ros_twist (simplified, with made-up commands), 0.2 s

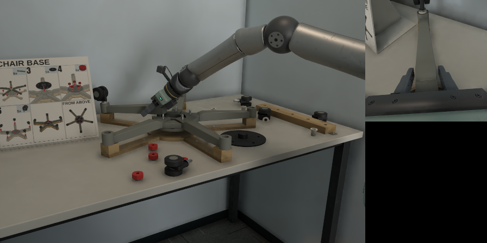R 897 -1 67, 74 15 -66, 20 -98 0, 50. Camera 75 974 427, 54 -79 -30, -82 -57 1

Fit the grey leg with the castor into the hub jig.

twist: {linear: {x: -0.009, y: -0.004, z: -0.010}, angular: {x: -0.06, y: 0.17, z: 0.02}}
gripper: {position: 0.050}
